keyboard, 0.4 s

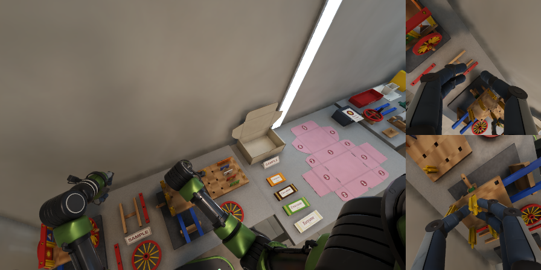R -74 785 346, 0 100 0, -3 0 -100, 8, tips 0 -13 144, 12 15 146, -12 10 145. L -364 672 277, -19 94 30, 34 -22 91, 26, tips 0 22 145, 12 -20 146, -12 -21 146. Base. Head -10 51. Camera 1793, 0 78 62, 100 0 0

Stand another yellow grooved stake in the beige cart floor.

R> a1 f5 w1 k2 q1 x8 L> x1
